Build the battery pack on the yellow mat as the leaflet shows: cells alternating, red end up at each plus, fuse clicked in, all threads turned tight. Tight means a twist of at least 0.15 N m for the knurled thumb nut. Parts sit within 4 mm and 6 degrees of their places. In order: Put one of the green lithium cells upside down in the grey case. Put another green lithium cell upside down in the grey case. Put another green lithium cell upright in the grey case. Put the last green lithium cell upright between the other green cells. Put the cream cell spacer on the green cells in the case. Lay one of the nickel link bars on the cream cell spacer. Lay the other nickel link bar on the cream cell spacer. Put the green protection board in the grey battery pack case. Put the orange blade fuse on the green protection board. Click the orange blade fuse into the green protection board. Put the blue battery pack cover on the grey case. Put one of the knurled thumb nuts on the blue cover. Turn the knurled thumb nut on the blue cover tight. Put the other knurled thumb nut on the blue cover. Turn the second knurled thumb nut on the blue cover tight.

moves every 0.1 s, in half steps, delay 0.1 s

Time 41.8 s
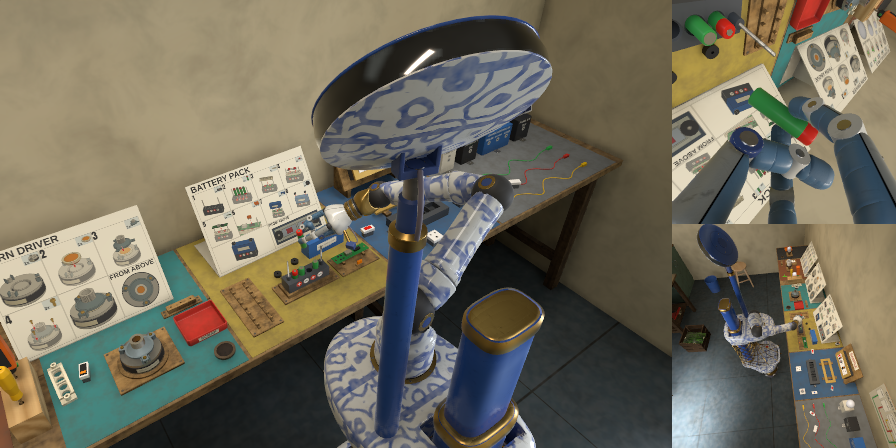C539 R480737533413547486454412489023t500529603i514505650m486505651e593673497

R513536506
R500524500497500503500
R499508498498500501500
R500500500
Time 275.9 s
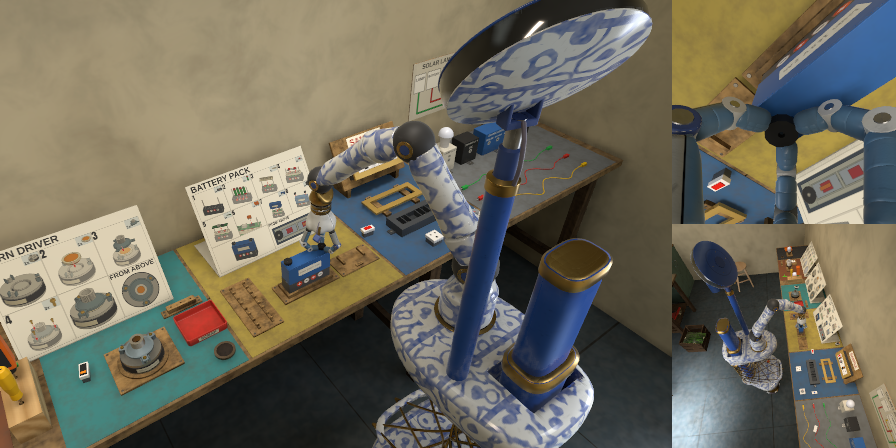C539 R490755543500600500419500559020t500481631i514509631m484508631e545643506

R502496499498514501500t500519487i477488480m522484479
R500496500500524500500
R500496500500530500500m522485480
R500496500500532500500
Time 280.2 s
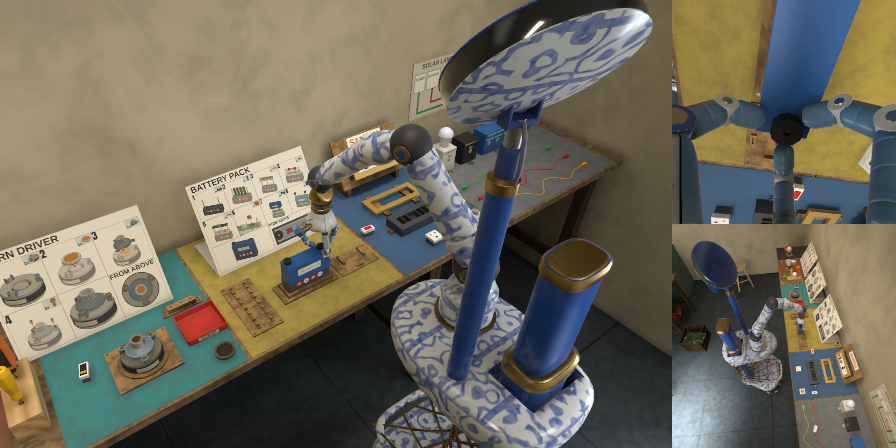C539 R491754543500600500471500596034t500475633i522512633m478513632e542643503

hold
R500484500
R500464500501498502500
R502440499505490509500
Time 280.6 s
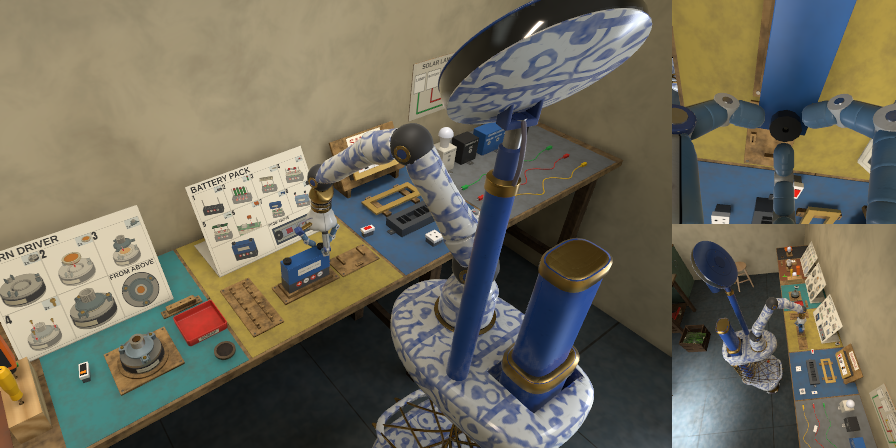C539 R490752543500600500471500596034t500475633i522512633m478513632e543643502

R504424499512480515500
R506420498523466524500
R503424497532456531500
R505434496536454532500
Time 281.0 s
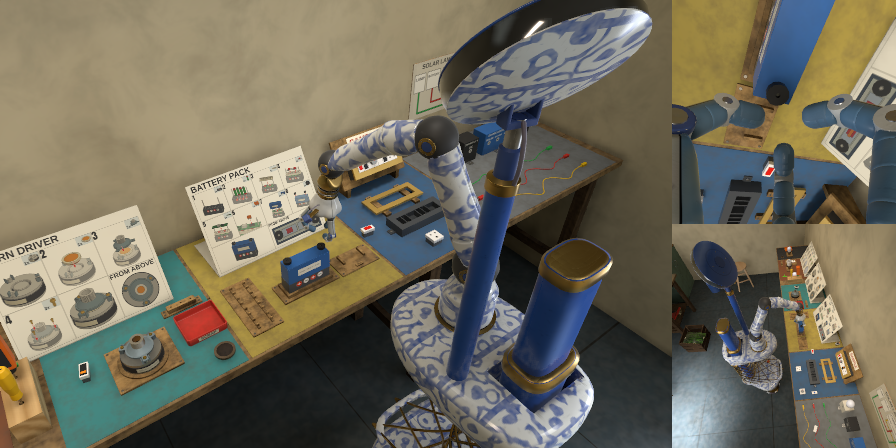C539 R491737543485598511454483587034t500475633i522512633m478513632e555635496

R506444498537458527500
R504456499530468519500
R501470497521478512500
R500486500511488507500
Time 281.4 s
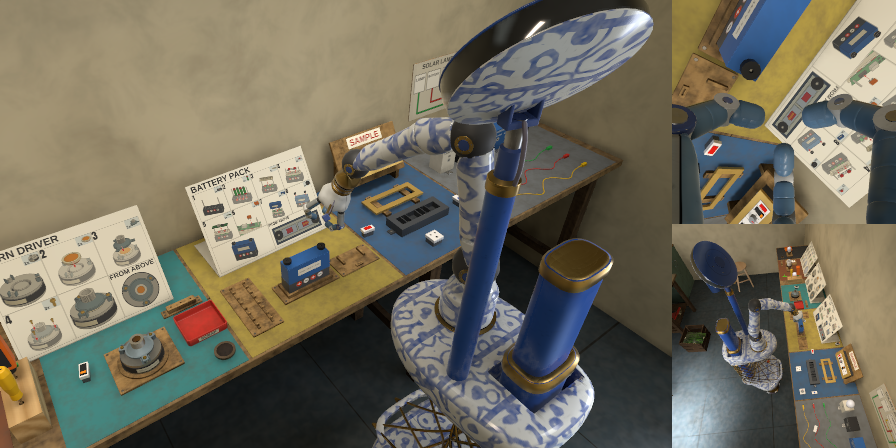C539 R491725543461588527437454562034t500475633i521512633m478513632e573628486

R500496500
hold
hold
hold
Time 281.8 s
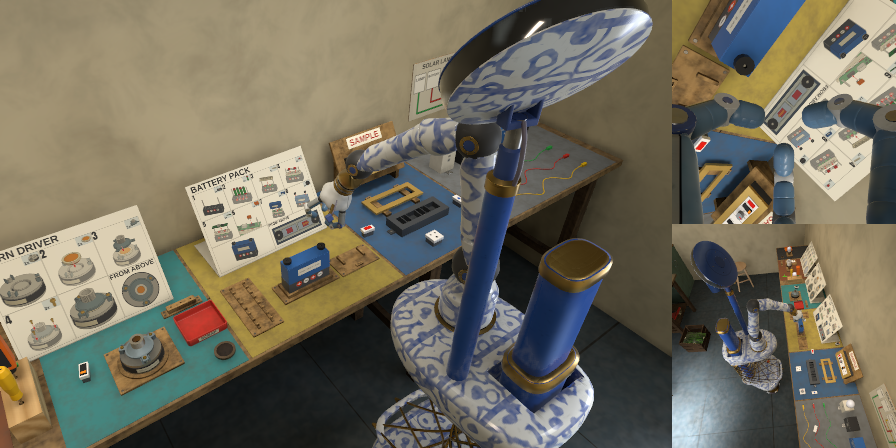C539 R491724543460587527436452561034t500475633i521512633m478513632e574628485

hold
hold
hold
hold
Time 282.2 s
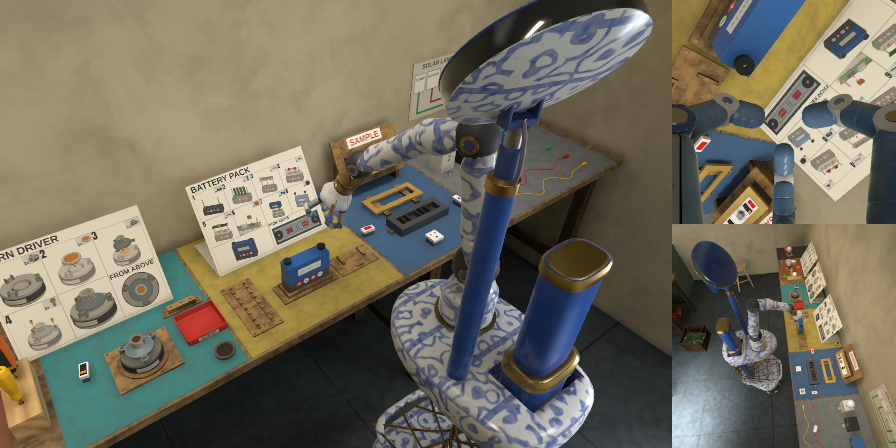C539 R491725543460587527437452561034t500475633i521512633m478513632e574628485

hold
hold
hold
hold
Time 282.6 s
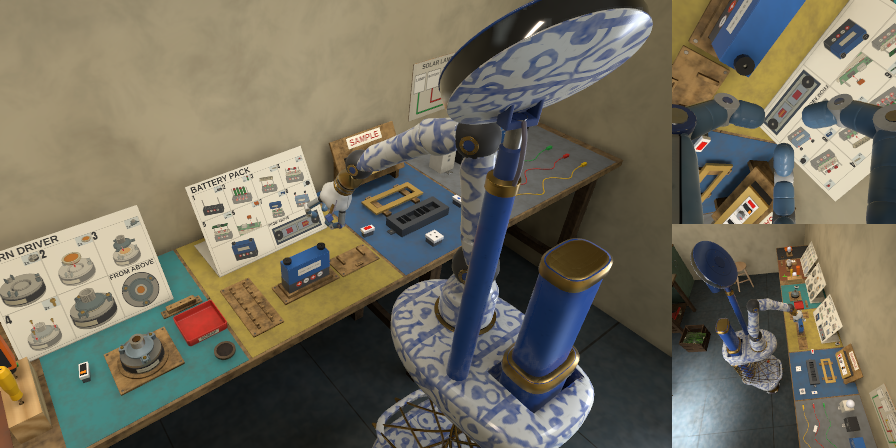C539 R491725543460587527437452561034t500475633i521512633m478513632e574628485

done
